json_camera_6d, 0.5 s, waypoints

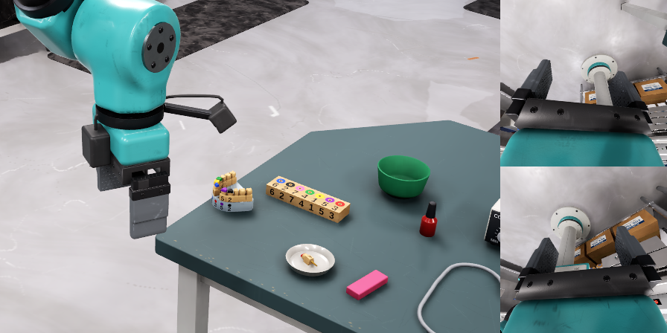R -131 37 914, -6 87 49, 46 46 -76, 94. L -292 -252 1471, -6 87 48, 46 46 -76, 94. Camera 757, 6 -87 -49
{"right": {"position": [-0.131, 0.037, 0.914], "rotation": [0.884, -0.177, 0.432, 0.463, 0.456, -0.760], "gripper": 0.094}, "left": {"position": [-0.292, -0.252, 1.471], "rotation": [0.885, -0.177, 0.432, 0.462, 0.456, -0.761], "gripper": 0.094}}

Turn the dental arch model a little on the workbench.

{"right": {"position": [-0.131, 0.037, 0.914], "rotation": [0.884, -0.177, 0.432, 0.463, 0.456, -0.760], "gripper": 0.094}, "left": {"position": [-0.276, -0.243, 1.467], "rotation": [0.885, -0.177, 0.432, 0.462, 0.456, -0.761], "gripper": 0.044}}
